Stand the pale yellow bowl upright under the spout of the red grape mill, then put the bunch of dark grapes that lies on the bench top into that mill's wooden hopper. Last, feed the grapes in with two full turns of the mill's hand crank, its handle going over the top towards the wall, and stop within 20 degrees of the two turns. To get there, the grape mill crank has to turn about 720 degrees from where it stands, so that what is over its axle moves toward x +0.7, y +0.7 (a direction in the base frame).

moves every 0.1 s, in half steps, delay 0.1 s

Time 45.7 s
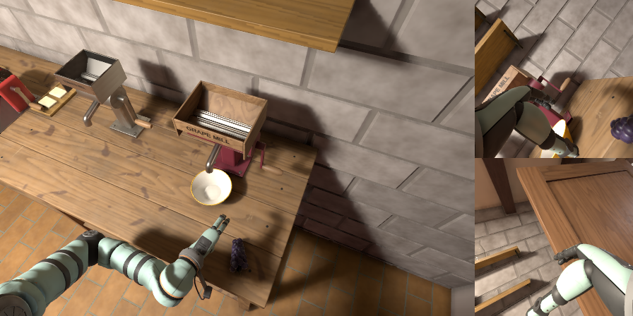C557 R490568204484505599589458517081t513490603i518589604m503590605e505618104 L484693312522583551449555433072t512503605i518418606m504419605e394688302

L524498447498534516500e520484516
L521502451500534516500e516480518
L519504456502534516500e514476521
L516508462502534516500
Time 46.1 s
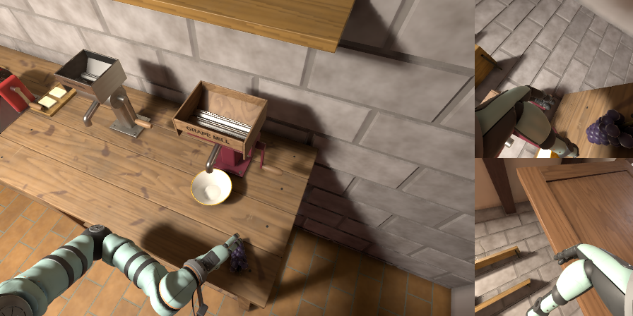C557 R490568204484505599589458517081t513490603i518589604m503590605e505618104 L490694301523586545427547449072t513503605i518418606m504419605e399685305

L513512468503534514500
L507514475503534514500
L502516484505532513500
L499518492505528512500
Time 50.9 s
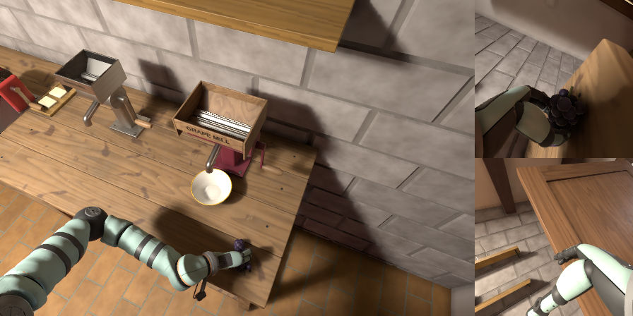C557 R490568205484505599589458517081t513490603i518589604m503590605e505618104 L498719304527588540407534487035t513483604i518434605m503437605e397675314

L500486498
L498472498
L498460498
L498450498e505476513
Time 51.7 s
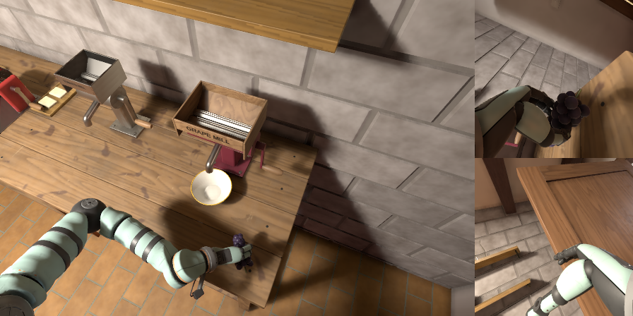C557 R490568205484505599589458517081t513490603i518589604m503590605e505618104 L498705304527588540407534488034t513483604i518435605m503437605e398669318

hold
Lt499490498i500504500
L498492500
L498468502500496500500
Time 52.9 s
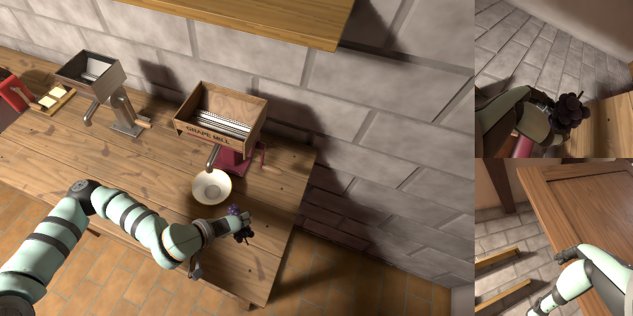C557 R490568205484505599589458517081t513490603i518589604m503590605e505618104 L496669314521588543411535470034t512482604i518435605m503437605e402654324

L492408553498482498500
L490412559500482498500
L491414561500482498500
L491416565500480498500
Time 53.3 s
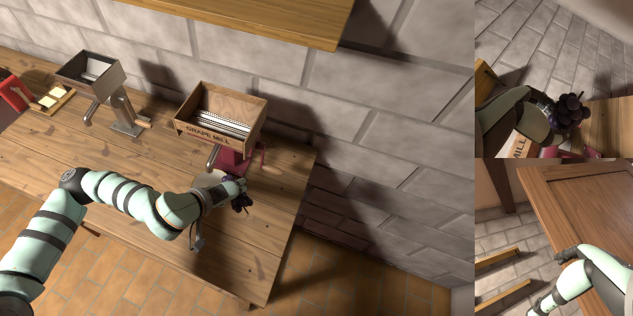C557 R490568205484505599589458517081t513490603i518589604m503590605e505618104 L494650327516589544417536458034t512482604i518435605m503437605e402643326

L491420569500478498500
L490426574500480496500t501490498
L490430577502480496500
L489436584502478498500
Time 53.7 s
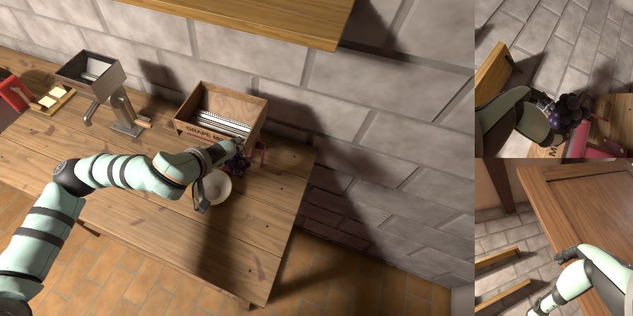C557 R490568205484505599589458517081t513490603i518589604m503590605e505618104 L492634344510589545425536445034t512482604i518435605m503437605e404635327

L489444588500478498500
L488454592500480496500
L488468596502480496500
L488486598502480498500
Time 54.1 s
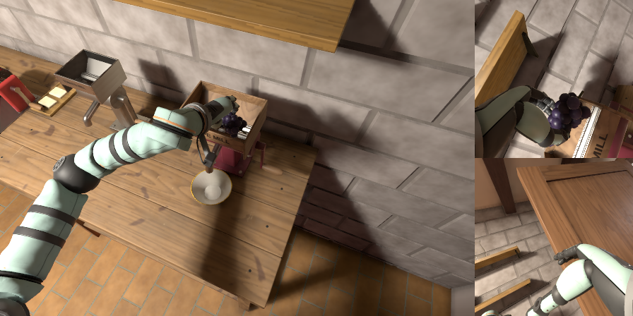C557 R490568205484505599589458517081t513490603i518589604m503590605e505618104 L489623364505589545436537433034t512482604i518435605m503437605e407629327

L488508596502484498500
L492542575504490498500
L493570551504494498500
L495578529
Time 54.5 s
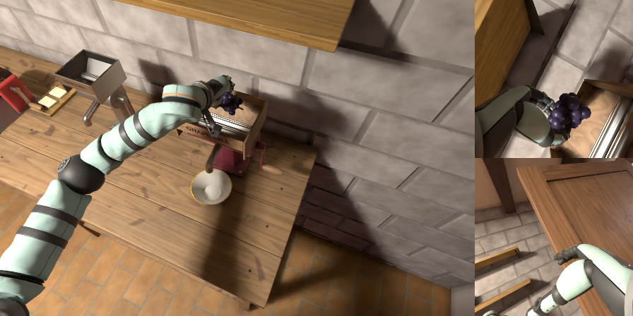C557 R490568205484505599589458517081t513490603i518589604m503590605e505618104 L487629383501589545443538427034t512482604i518435605m503437605e410630327

L497576510502500500500
L498558502
L500540500
L500528498
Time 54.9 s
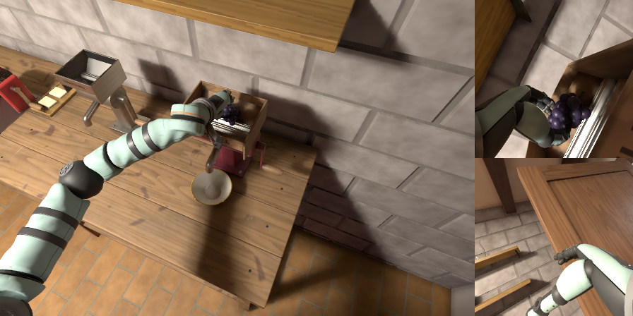C557 R490568205484505599589458517081t513490603i518589604m503590605e505618104 L487644387501589546444538427034t512482604i518435605m503437605e406636327

L500524496
L500512496
hold
Lt501492499i500506499m501505499
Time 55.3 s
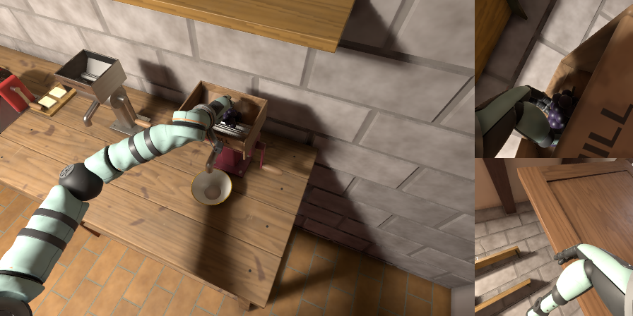C557 R490568205484505599589458517081t513490603i518589604m503590605e505618104 L487648387501589546444539427034t513481604i517434605m503436605e405639327

hold
R502498498 L500502498t501494499i500505499m501504499
R515498494 L500500498t500498500i500501500m500501500
R531498491 L500498496t500501500i500499500m499499500
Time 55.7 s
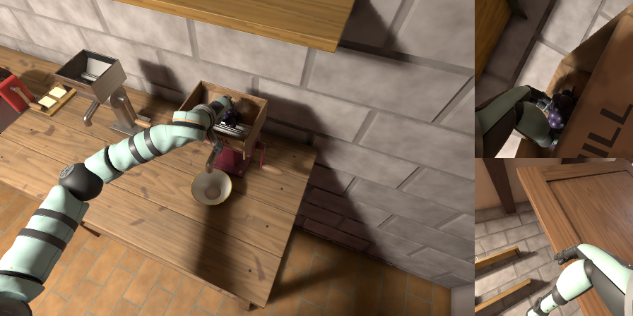C557 R490568205484505599589458517081t513490603i518589604m503590605e505618104 L487648387501589546444539427034t513482604i517434605m503437605e405639327

R539498490 Li500498500m499498500
R537498490 L500496496t500502500i500498500m500498500
R521496492 L498494496t500502500i500498500m500497500
L498490496t500507500i500495500m500495500
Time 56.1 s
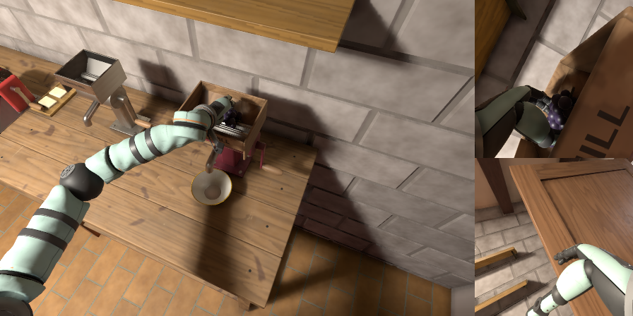C557 R499568203484505599589459517081t513490603i518589604m503590605e504622102 L487648387501589546444538427039t513484604i517431605m503434605e405639327

L496482496t500511500i500491500m500492500
L496472496i500494500e504484502
L497464494i500499500m501496500
L499456494t500503500
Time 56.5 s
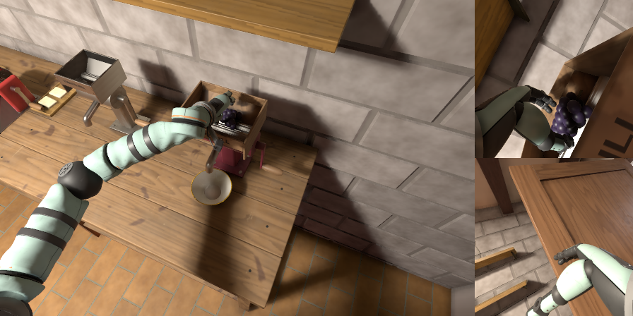C557 R499568203484505599589458517081t513490603i518589604m503590605e504623102 L487644386501589546444539427056t512494604i517424605m503427605e405637327

L501440492
L500426486
L508428463504496496500
L519440436507492491500
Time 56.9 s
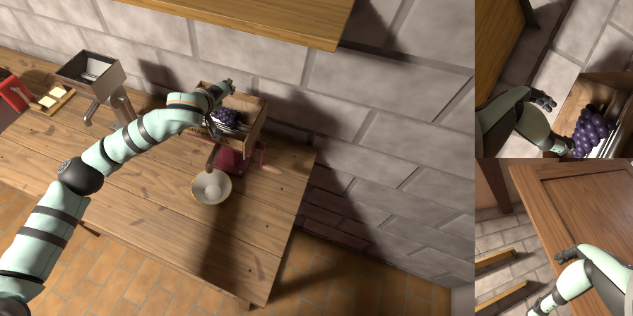C557 R499568203484505599589458517081t513490603i518589604m503590605e504623102 L488631384501589546444539427058t512496604i517426605m504426605e408632327

L527460417507492491500
L534478408507492493500
L538494405505494493500
L540504407505494491500e548518483
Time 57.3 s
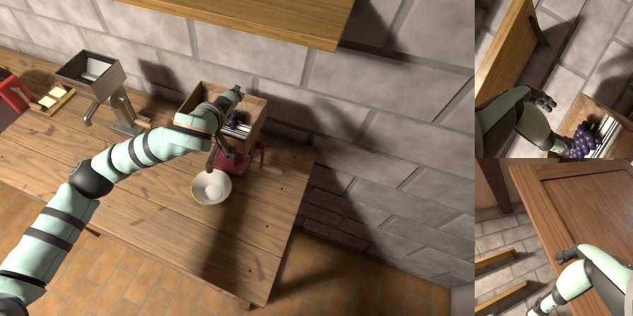C557 R499568203484505599589458517081t513490603i518589604m503590605e504623102 L495624366504586551451546426058t512496604i517426605m504426605e415632325

L548518418505494489500e548520481
L553534434505496489500
L548560461503498488500
L543580487503500488500
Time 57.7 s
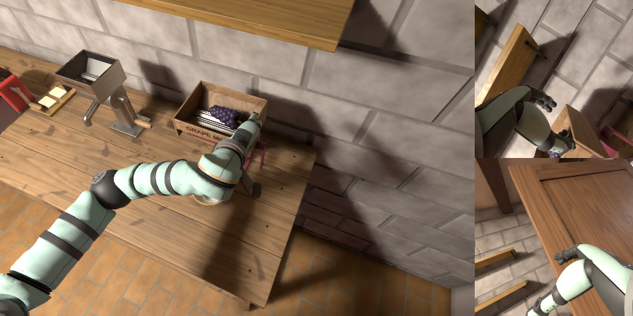C557 R499568203484505599589458517081t513490603i518589604m503590605e504623102 L506630350509583555458553426058t512496604i517426605m504426605e425638321

L536590502501500490500
L529592507499502490500
L525592511501502490500e495528494
L526592513501502492500
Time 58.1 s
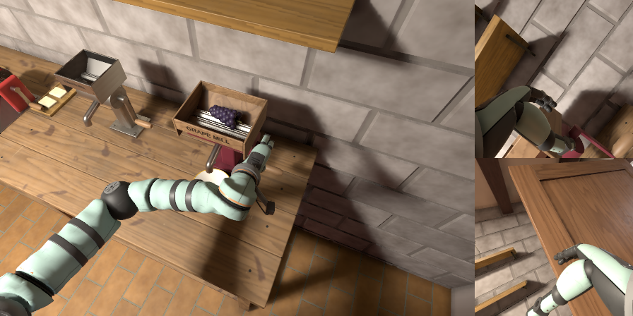C557 R499568203484505599589458517081t513490603i518589604m503590605e504623102 L515651350516582555462557427058t512496604i517426605m504426605e427647319

L526592517501502492500
L524592520501502492500
L523588524501502492500
L521584526501502490500e514520484
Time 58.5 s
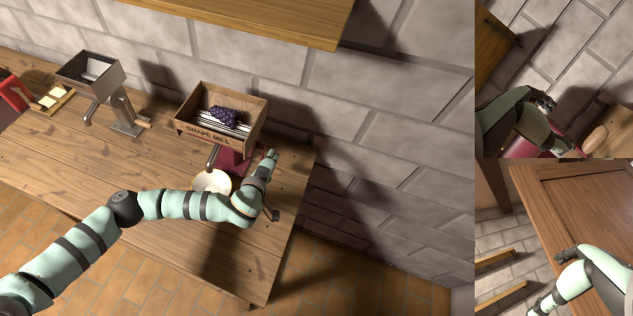C557 R499568203484505599589458517081t513490603i518589604m503590605e504623102 L521672355521580556465560428058t512496604i517426605m504426605e428654316

L517570526501502490500
L511552525501502492500
L505526513
hold
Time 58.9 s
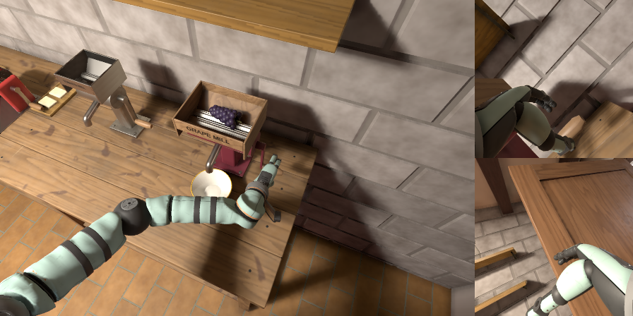C557 R499568203484505599589458517081t513490603i518589604m503590605e504623102 L525687360526578556468562429058t512496604i517426605m504426605e431658313

hold
hold
hold
hold
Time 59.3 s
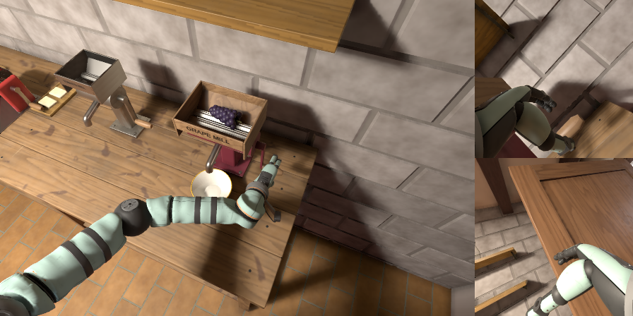C557 R499568203484505599589458517081t513490603i518589604m503590605e504623102 L525687361527578556468562429058t512496604i517426605m504426605e432658312

R496496500
hold
R496496498
hold
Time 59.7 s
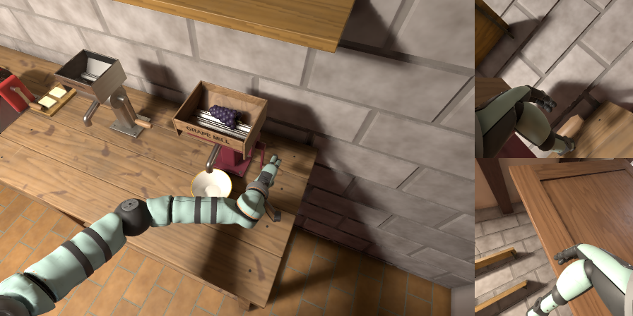C557 R499568203484505599589458517081t513490603i518589604m503590605e504622102 L526687361527578556468562429058t512496604i517426605m504426605e432658312

hold
hold
L498496500
R498502498
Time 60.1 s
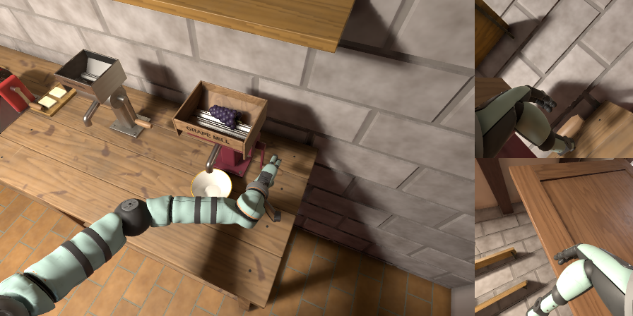C557 R499568203484505599589458517081t513490603i518589604m503590605e504622102 L525687361527578556468562429058t512496604i517426605m504426605e432658312

R498506498e498506496 Le500504502
R498510498
R498514500e500514498 Le501512506
R498516500e502516498 L498492500e499514508
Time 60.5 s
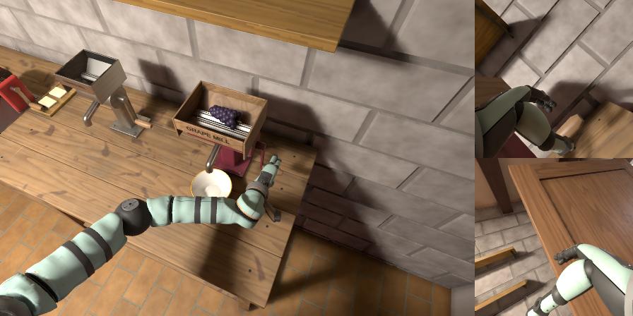C557 R499570203484505599589458517081t513490603i518589604m503590605e503624101 L526687361527578556468562429058t512496604i517426605m504426605e432659313

R498520498e502522500 Le499520508
R498520498e502522498 Le499518508
R498526498e502526498 Le499520510
R496530498e504530500 Le499522512
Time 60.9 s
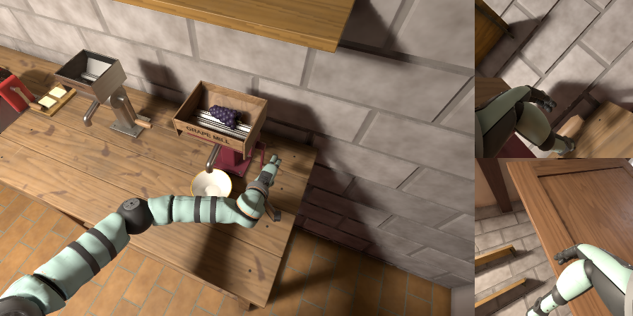C557 R499575203484505599589458517081t513490603i518589604m503590605e504628101 L525687361527578556468562429058t512496604i517426605m504426605e431662315

R496532500e504532500 L498494498e501526512
R498534500e506534499 Le501528512
R498536498e506536499 L498494498e501528512
R498538498e506538499 Le503528514
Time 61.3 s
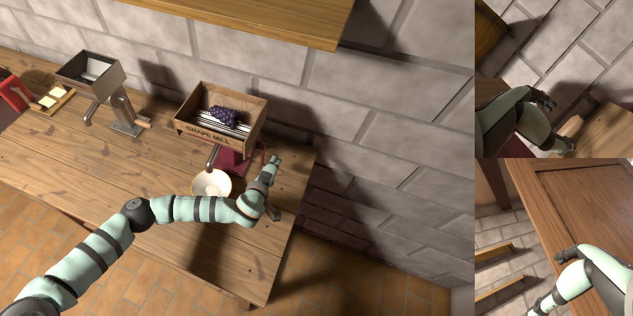C557 R499584203484505599589458517081t513490603i518589604m503590605e504635100 L525687361527578556468562429058t512496604i517426605m504426605e431668318

R498538498e506538499 Le503530514
R498540498e508540501 Le505532513
R498540498e508542501 Le507532513
R498542500e508540501 Le507532513
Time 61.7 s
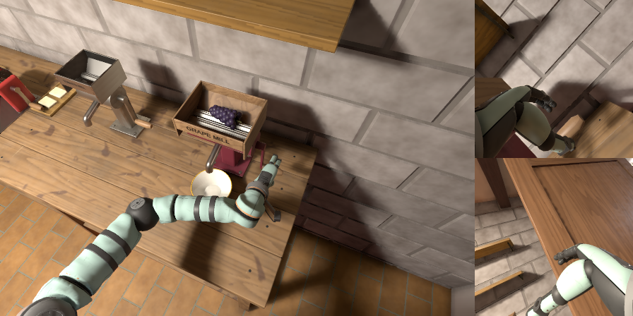C557 R499594203484505599589458517081t513490603i518589604m503590605e505643100 L525687361527578556468562429058t512496604i517426605m504426605e431675321

R496542500e508540501 Le509532511
R496540498e508540501 Le509530511
R498540496e508540499 Le509530511
R498540498e508540501 Le511532511
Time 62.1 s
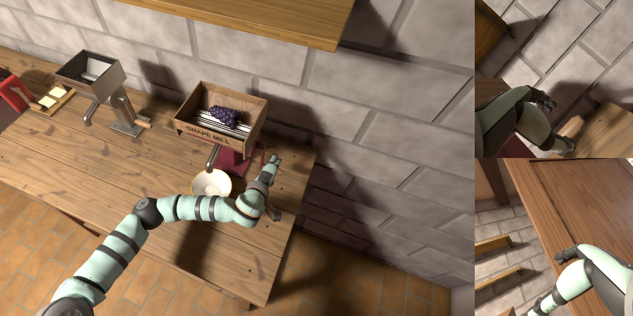C557 R499604203484505599589458517081t513490603i518589604m503590605e507652100 L525687361527578556468562429058t512496604i517426605m504426605e432682324

R498536498e508536501 Le513532511
R496534498e510536503 Le513534511
R496532498e510536503 Le515532510
R496530498e508532501 L498498500e515530508
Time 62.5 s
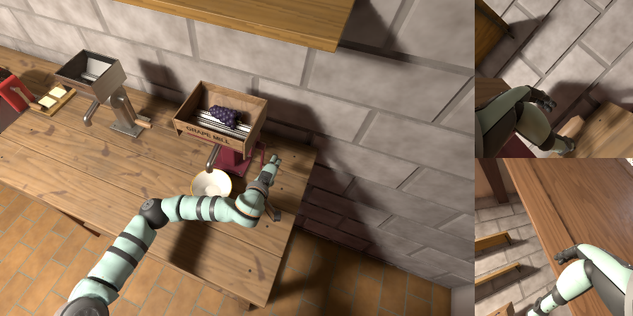C557 R499612203484505599589458517081t513490603i518589604m503590605e508660099 L525687361527578556468562429058t512496604i517426605m504426605e434689327

R496526498e506528501 Le513526507
R496524498e506526501 Le513522505
R496522498e504524500 Le513520505
R496518498e504520500 L498500498e511518505
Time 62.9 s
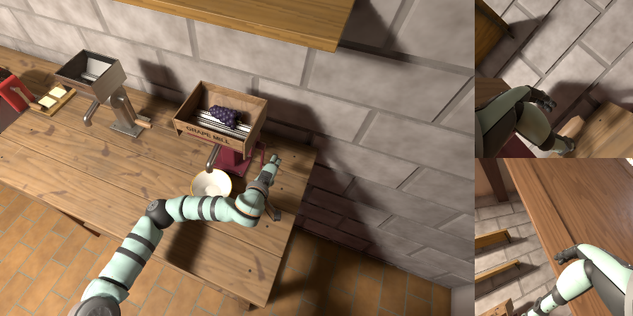C557 R499619203484505599589458517081t513490603i518589604m503590605e509666099 L525686361527578556468562429058t512496604i517426605m504426605e437695329

R498514498 Le510516503
R498510498
R496506496e498508496 L498500498e506510499
Le506508499
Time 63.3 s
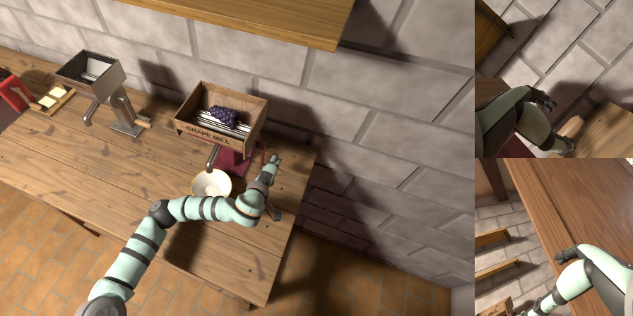C557 R499622203484505599589458517081t513490603i518589604m503590605e510669099 L526686361527578556468562429058t512496604i517426605m504426605e438698330

R496500498
R498498500
hold
hold
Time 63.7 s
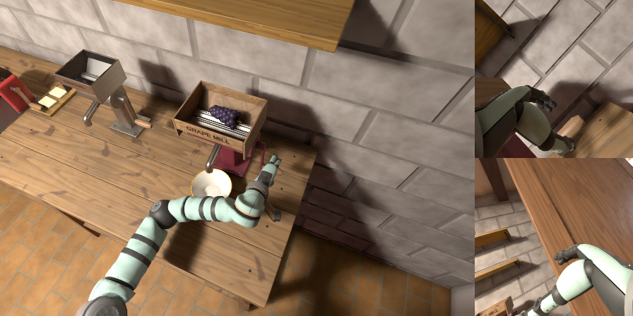C557 R498622203484505599589458517081t513490603i518589604m503590605e509669099 L525687361527578556468562429058t512496604i517426605m504426605e438698330

hold
L503518510t500494500i500505500m500505500
L509536523498500502500
L514548533i500505500m500505500
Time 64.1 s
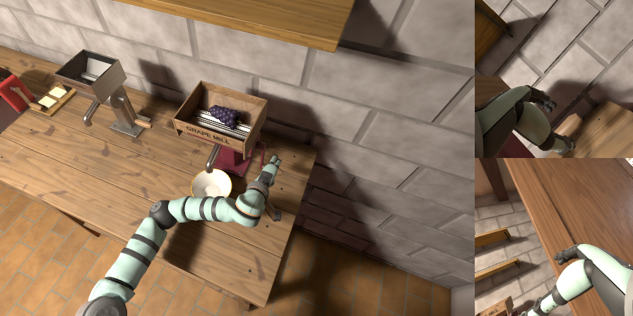C557 R498622203484505599589458517081t513490603i518589604m503590605e509669099 L526690362526578556468562428053t512493604i517428605m504428605e438699330

L516554536500498502500t500495500i500505500m500505500
L514548535t500495500i500505500m500505500
L509538527i500505500m500505500
L503520514t500496500i500505500m500505500
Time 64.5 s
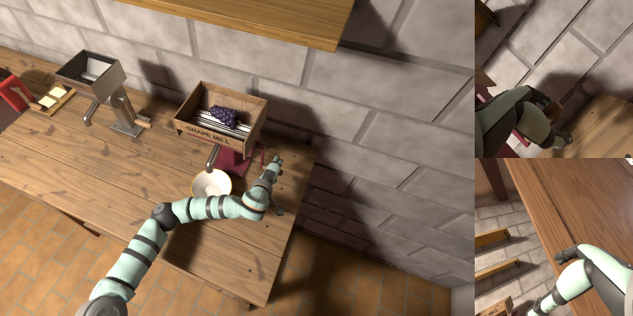C557 R499622203484505599589458517081t513490603i518589604m503590605e509669099 L530701370525579556468561428041t513487604i517434605m504434605e439702329

L500504504t500496500i500505500m500505500
Lt500496500i500505500m500505500
L498498498t500496500i500505500m500505500
Lt500496500i500505500m500505500
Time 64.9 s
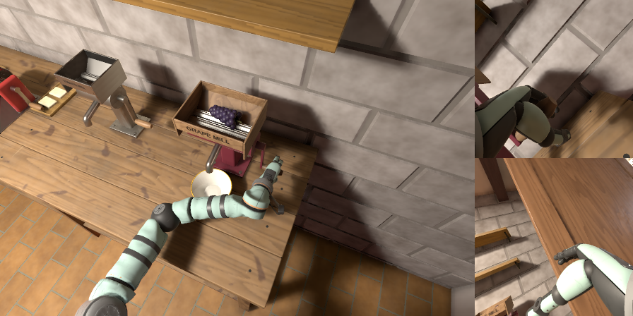C557 R498622203484505599589458517081t513490603i518589604m503590605e509669099 L530703372525579556468561428030t513483604i517440605m504440605e439703329

L498498498t500496500i501505500m500505500
Lt500496500i501505500m500505500
Lt500496500i500505500m500505500
Lt500496500i500505500m500505500
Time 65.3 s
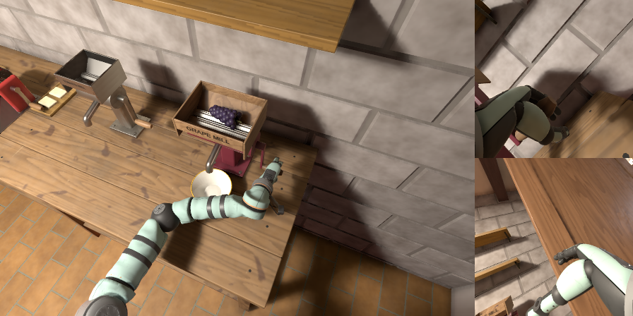C557 R498622203484505599589458517081t513490603i518589604m503590605e509669099 L530703372525579556468561428020t513479604i518446605m504446605e439703329

Lt500496500i500505500m500505500
Lt500495500i500505500m500506500
Lt500495500i500505500m500506500
Lt500495500i500505500m500506500
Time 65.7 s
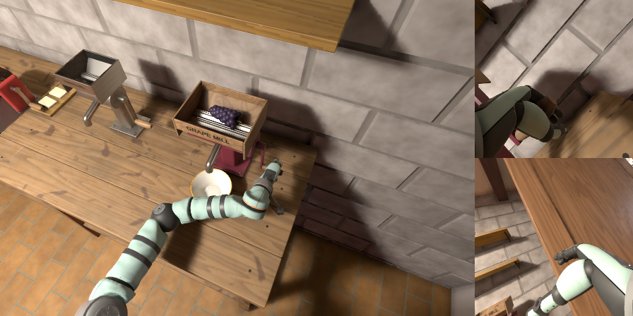C557 R498622203484505599589458517081t513490603i518589604m503590605e509669099 L530703372525579556468561428009t513474605i518452606m504453606e439703329

Lt500495500i500505500
Lt500495500
Lt500495500i500502500
Lt500495500
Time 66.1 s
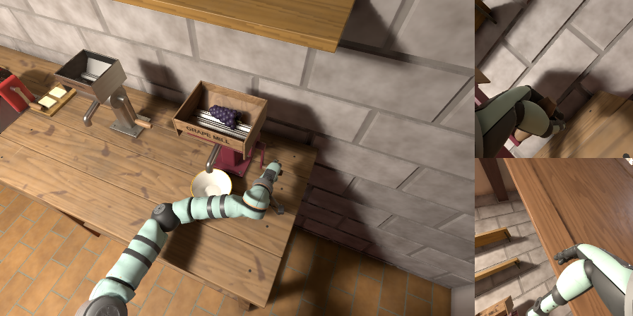C557 R499622203484505599589458517081t513490603i518589604m503590605e509669099 L530703372525579556468561428000t513468605i518455606m504458606e439703329

L495496492t500497499i499506498m500502499
L487494473502500498500t502484492i498516493m500507496
L477490450504502498500t504472483i497525487m501511493e485508506
L469480435506502497500t505468478i497528483m501512492e485508506
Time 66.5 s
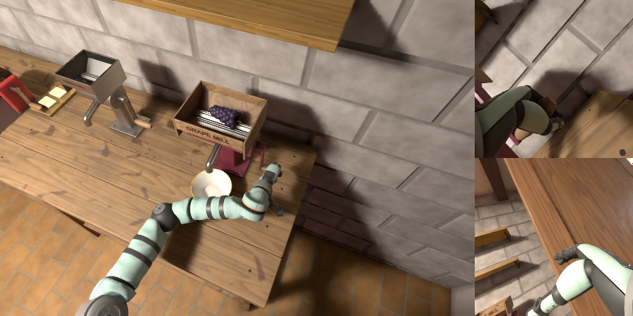C557 R499622203484505599589458517081t513490603i518589604m503590605e509669099 L529703369525579556468561428000t513462603i518457606m503461604e438703329

L466468429508500497500t505471481m501509494e490510501
L468456431517500492500t506474482i497526484
L473448437527500487500i497525485
L478438446531502485500
